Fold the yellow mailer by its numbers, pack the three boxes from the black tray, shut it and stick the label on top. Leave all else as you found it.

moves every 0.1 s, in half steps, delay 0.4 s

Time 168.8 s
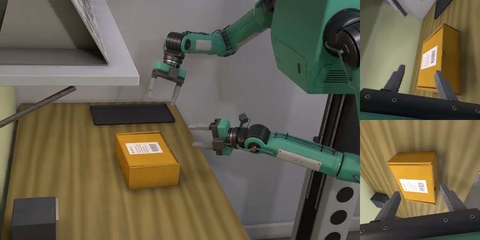C525 R499666640480588457589534529080e562635738 L526675593411523539529595510059e663667543

hold
R504498499
hold
hold
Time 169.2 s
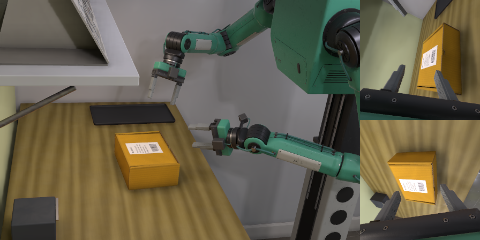C525 R498666640480588458589534529080e562635737 L526675593411523539529595510059e663667543

hold
hold
hold
hold
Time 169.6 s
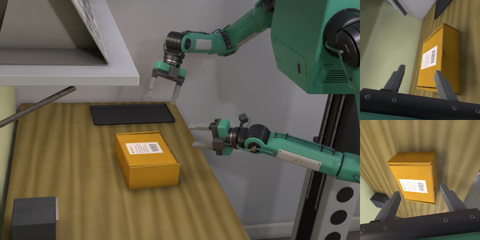C525 R499666640480588458589534529080e562635737 L526675593411523539529595510059e663667543

hold
hold
hold
hold
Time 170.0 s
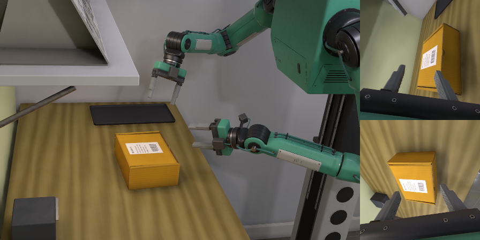C525 R499666640480588458589534529080e562635737 L526675593411523539529595510059e663667543

done
